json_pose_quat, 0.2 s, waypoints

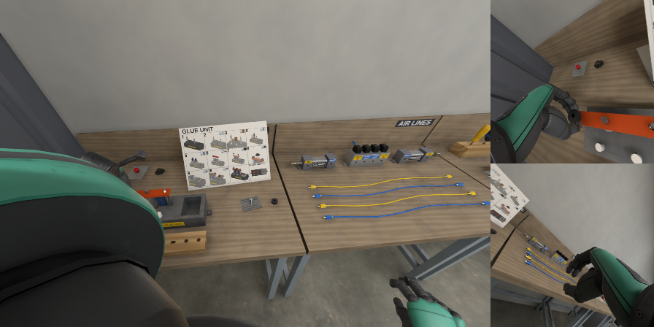R 364 -169 184, 70 11 -71, 65 31 69, 19, tips 15 30 124, 24 64 125, 6 64 125, -10 40 66, -22 39 59. L 194 662 171, 0 0 -100, -29 -96 0, 20, tips 15 -28 124, 24 -62 126, 6 -64 124, -10 -43 56, -22 -41 51. Base. Head 34 40. Camera 72 47 668, 63 44 -64, 56 -83 0
{"right": {"position": [0.364, -0.169, 0.184], "rotation": [0.278, 0.527, 0.759, 0.264], "gripper": 0.019, "thumb": [0.015, 0.030, 0.124], "index": [0.024, 0.064, 0.125], "middle": [0.006, 0.064, 0.125], "ring": [-0.010, 0.040, 0.066], "little": [-0.022, 0.039, 0.059]}, "left": {"position": [0.194, 0.662, 0.171], "rotation": [0.001, 0.989, -0.146, -0.002], "gripper": 0.020, "thumb": [0.015, -0.028, 0.124], "index": [0.024, -0.062, 0.126], "middle": [0.006, -0.064, 0.124], "ring": [-0.010, -0.043, 0.056], "little": [-0.022, -0.041, 0.051]}, "base": [0.000, 0.000, 0.000], "head": [0.600, 0.691]}

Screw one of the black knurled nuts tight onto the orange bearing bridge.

{"right": {"position": [0.365, -0.168, 0.184], "rotation": [0.278, 0.527, 0.759, 0.263], "gripper": 0.020, "little": [-0.021, 0.039, 0.059]}, "left": {"position": [0.193, 0.661, 0.166], "rotation": [0.000, 0.929, -0.369, -0.002], "gripper": 0.006, "thumb": [0.017, -0.047, 0.118], "index": [0.022, -0.051, 0.122], "middle": [0.006, -0.056, 0.122], "ring": [-0.010, -0.042, 0.056], "little": [-0.021, -0.041, 0.052]}, "head": [0.599, 0.691]}
